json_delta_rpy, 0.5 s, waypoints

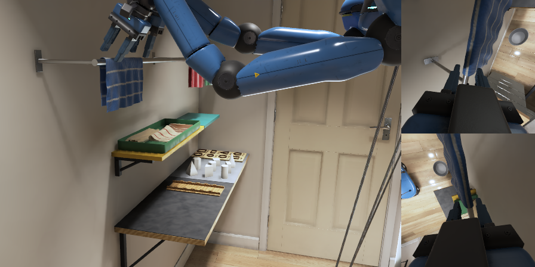R 769 -41 1472, 34 -1 -94, 94 -2 34, 37. L 764 156 1467, 58 -2 -82, -82 2 -58, 38. Base. Camera 286 1068 1468, 23 -95 -22, -97 -24 2

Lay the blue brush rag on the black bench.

{"right": {"position": {"x": 8.1, "y": -0.5, "z": -22.0}, "rotation": {"roll": 0.4, "pitch": 2.2, "yaw": -0.1}}, "left": {"position": {"x": 13.4, "y": -0.1, "z": -19.9}, "rotation": {"roll": 0.2, "pitch": 2.4, "yaw": 0.0}}}
